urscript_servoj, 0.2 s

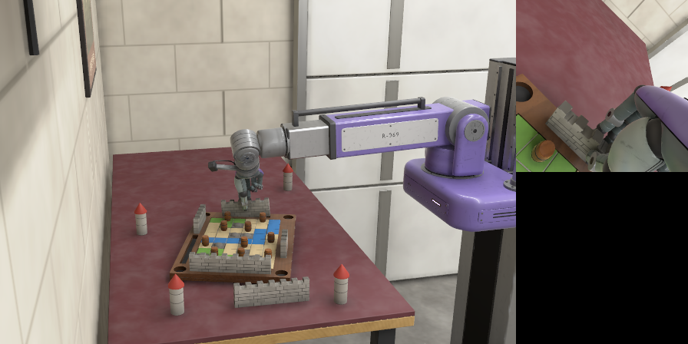R joints 2 87 84 -37 -96 98, 592 -134 57, -6 0 -100, -21 -98 2, 9, tips 15 35 122, 23 59 122, 5 57 123, -8 29 64, -17 31 56. Torso joints 608. Base. Camera 910 1408 672, -21 -92 -32, -97 23 -1
servoj([0.0388, 1.5154, 0.084, -0.6458, -1.6784, 1.7025])
rq_move(231)
set_thumb([0.015, 0.035, 0.122])
set_index([0.023, 0.059, 0.122])
set_middle([0.005, 0.057, 0.123])
set_ring([-0.008, 0.029, 0.064])
set_little([-0.017, 0.031, 0.056])
set_torso([0.608])
set_base([0.000, 0.000, 0.0000])

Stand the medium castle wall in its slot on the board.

servoj([0.0324, 1.5021, 0.074, -0.6582, -1.6374, 1.7433])
rq_move(255)
set_thumb([0.016, 0.055, 0.114])
set_index([0.023, 0.054, 0.121])
set_middle([0.006, 0.045, 0.116])
set_ring([-0.009, 0.029, 0.063])
set_little([-0.016, 0.031, 0.057])
set_base([0.000, 0.000, 0.0001])
